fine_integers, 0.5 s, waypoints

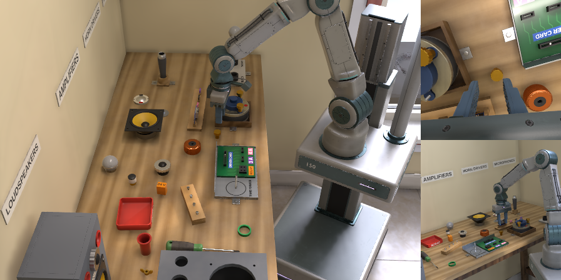R 256 -384 89, 0 -1 -100, 96 29 0, 35. Base. Camera 1470 294 1153, -66 -39 -64, -51 86 0
25590,-38361,8871,18732,25140,-27,3546,0,0,0

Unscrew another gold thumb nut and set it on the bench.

22638,-37606,11157,28977,11978,-84,3545,11,-1,0
